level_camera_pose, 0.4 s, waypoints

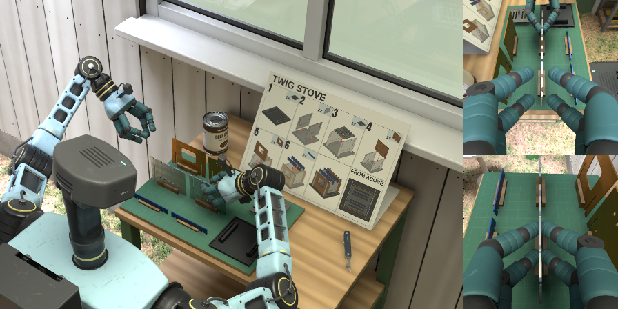R -35 1337 1402, -64 61 46, 55 -4 83, 0, tips 19 -6 130, 19 5 131, -19 6 131, -19 -6 131. L -211 1237 1516, 67 61 -41, -55 5 -83, 15, tips 19 16 131, 19 -15 131, -19 -15 131, -19 15 131. Base. Camera 1415, 1 65 76, 100 -2 0
R491834600436561546555496583000t500500500i500500500m500500500r500500500 L447809629567561459445505417015t500500500i500500500m500500500r500500500 B500500500

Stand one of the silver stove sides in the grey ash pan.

R493825598441562552563496577000t500521487i500468477m500468477r500530479 Lt500501501
